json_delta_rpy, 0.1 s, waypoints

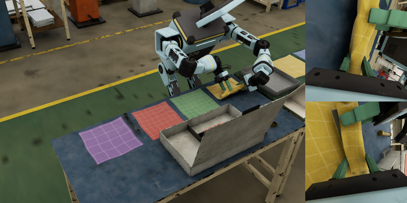R 464 -24 40, 70 9 -71, 71 0 70, 52. L 475 74 35, -70 -7 -71, -71 0 70, 30. Base. Camera 1695 -1349 1272, -68 41 -61, 52 85 -1

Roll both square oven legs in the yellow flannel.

{"right": {"position": {"x": 0.6, "y": 0.9, "z": 0.1}, "rotation": {"roll": 0.1, "pitch": -0.1, "yaw": -0.1}, "grip": 0.37}, "left": {"position": {"x": 1.1, "y": 0.1, "z": -1.0}, "rotation": {"roll": 0.2, "pitch": 0.0, "yaw": -0.1}, "grip": 0.22}, "base": {"forward": 0.0, "left": 0.5, "turn_left": 0.0}}
